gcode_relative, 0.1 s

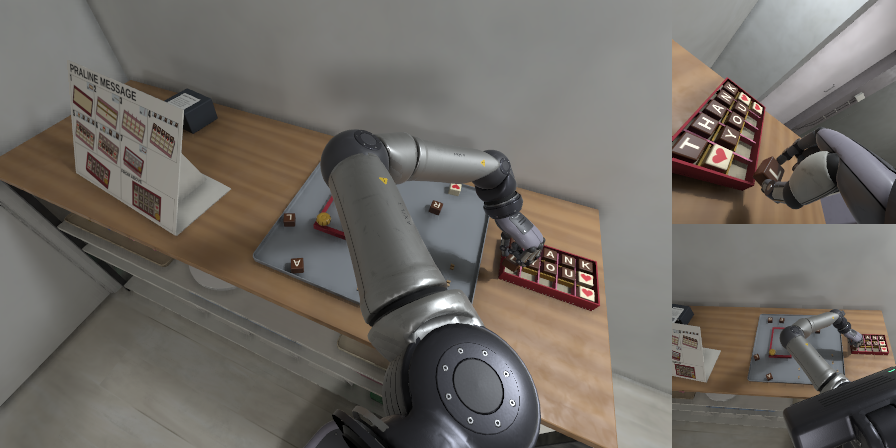R 82 -557 880, -16 2 -99, -98 10 16, 14, tips 12 20 104, 13 57 106, 6 37 57, -8 35 50. Base. Head -46 52. Camera 103 -57 1426, 43 -44 -78, -72 -70 0

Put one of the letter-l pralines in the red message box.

G91 G1 X-20.0 Y-9.9 Z0.1 A-0.1 B0.7 C4.6 S0.0
